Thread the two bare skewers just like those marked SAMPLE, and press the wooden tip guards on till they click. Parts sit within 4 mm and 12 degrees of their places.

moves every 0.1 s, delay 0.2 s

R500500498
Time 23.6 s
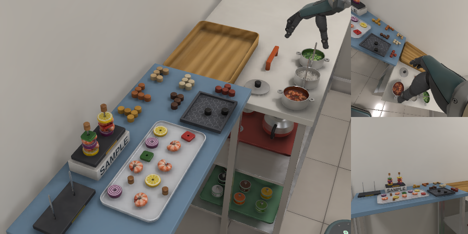C540 R597677550501600500417501556096t515488623i521606624m504606625r487607622l472604602e674653593

hold
Ri501500500r500489501l500498501
Ri502500500m501500500r500458494l502476507
Rm502500500r502437467l506446496
Rm502500500r503451448l507440468
Ri501500500l505464455
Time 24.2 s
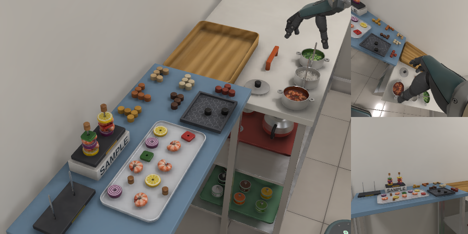C540 R597677550501600499417501556096t515488623i523605624m505606625r487575619l473587608e674653593

Rl501490466
Rl500501485
Rr500501495
Rl500501497 B500502500
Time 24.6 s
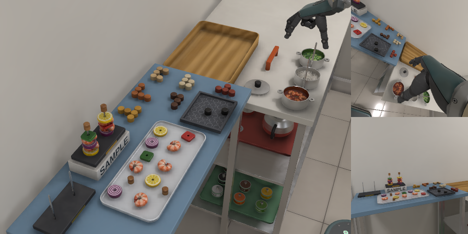C540 R597677550501600499417501556096t515488623i524605624m506606625r490539570l478538562e674653593

B501506500
B501513500
B502521500
B502529500
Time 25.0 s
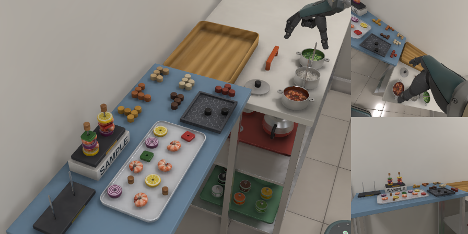C540 R596677549501600499417501556096t515488623i524605624m506606625r490540566l478539560e673653592

R500499498 B503536501
B504541501
B504547501
B504552500
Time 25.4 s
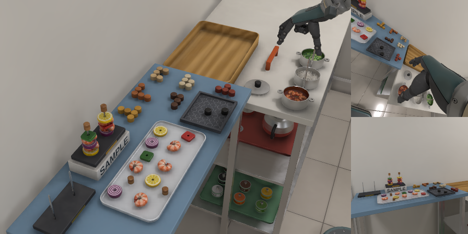C540 R587676538501600499417501555096t515488623i524605624m506606625r490540566l478539560e663653580

B505557500
B505562500
B506566501
B506570501
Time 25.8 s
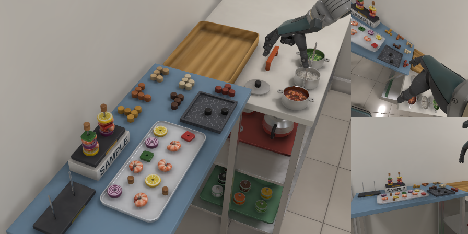C540 R575676523501600499417501555096t515488623i524605624m506606625r490540566l478539560e653653568

B506572501
B506575500
B506577500
B507578500
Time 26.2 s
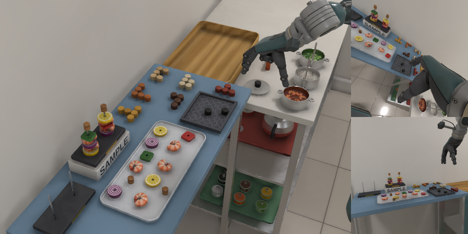C540 R556677500501600499417501555096t515488623i524605624m506606625r490540566l478539560e636653546

R500500498 B507578501
B507577501
B506577501
B506575501
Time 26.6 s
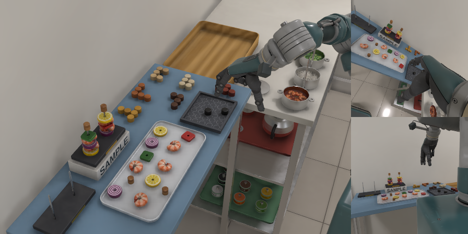C540 R534677472501600499417501555096t515488623i524605624m506606625r490540566l478539560e611653515

B506573501
B506570501
B506567500
B506562500
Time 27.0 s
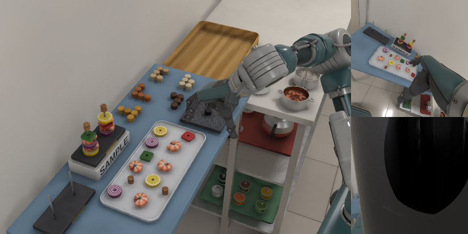C540 R518677451501600500416501555096t515488623i524605624m506606625r490540566l478539560e597653497

B505558500
B504553501
B504548501
B504541500
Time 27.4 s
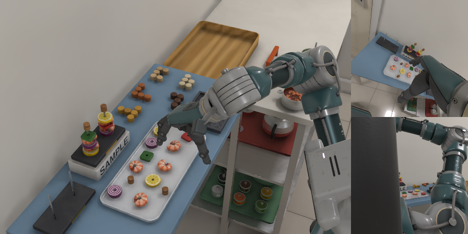C540 R502677431501600499416501555096t515488623i524605624m506606625r490540566l478539560e580653477

B503535500
B502528500
B502522500
B501515500
